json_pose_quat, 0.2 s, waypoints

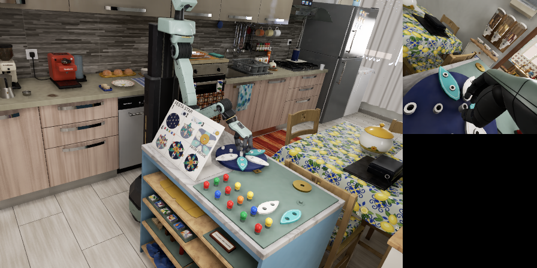R 709 13 69, 8 3 -100, 96 28 8, 24, tips 19 35 148, 31 78 150, 8 78 150, -13 48 80. Base. Camera 1628 -1123 812, -68 60 -43, 62 78 11
{"arm": {"position": [0.709, 0.013, 0.069], "rotation": [0.023, 0.599, 0.800, 0.036], "gripper": 0.024, "thumb": [0.019, 0.035, 0.148], "index": [0.031, 0.078, 0.150], "middle": [0.008, 0.078, 0.150], "ring": [-0.013, 0.048, 0.080]}, "base": [0.000, 0.000, 0.000]}

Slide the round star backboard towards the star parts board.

{"arm": {"rotation": [0.020, 0.598, 0.800, 0.034], "index": [0.031, 0.077, 0.149], "middle": [0.008, 0.078, 0.151]}}
